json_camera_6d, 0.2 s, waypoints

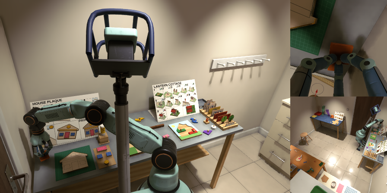R -579 323 1078, -6 88 47, -96 8 -28, 10, tips 0 -13 147, 11 6 147, -12 7 147. Base. Camera 893, 6 -88 -47
{"arm": {"position": [-0.579, 0.323, 1.078], "rotation": [0.288, 0.465, -0.838, -0.956, 0.082, -0.283], "gripper": 0.010, "thumb": [0.000, -0.013, 0.147], "index": [0.011, 0.006, 0.147], "middle": [-0.012, 0.007, 0.147]}, "base": [0.000, 0.000, 0.000]}

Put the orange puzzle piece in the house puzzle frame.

{"arm": {"position": [-0.579, 0.319, 1.075], "rotation": [0.288, 0.464, -0.838, -0.956, 0.085, -0.282], "gripper": 0.008, "thumb": [0.000, -0.013, 0.146], "index": [0.010, 0.006, 0.147], "middle": [-0.010, 0.005, 0.146]}, "base": [0.000, 0.000, 0.000]}
